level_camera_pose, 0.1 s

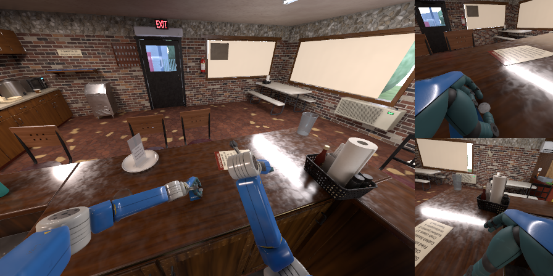R 189 422 427, -7 82 57, 99 0 12, 96, tips 15 -12 123, 21 106 124, 4 106 125. L -32 652 506, 59 80 8, 14 0 -99, 19, tips 17 -23 106, 17 -71 107, 6 -43 74. Base. Head 0 31. Camera 1673, 0 52 85, 100 0 0
R547605357493582557599500512096t500500500i500500500m500500500 L492663377559580508514500401019t500500500i500500500m500500500 B500500500 E500500

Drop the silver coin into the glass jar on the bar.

L492664376559580508514500401020
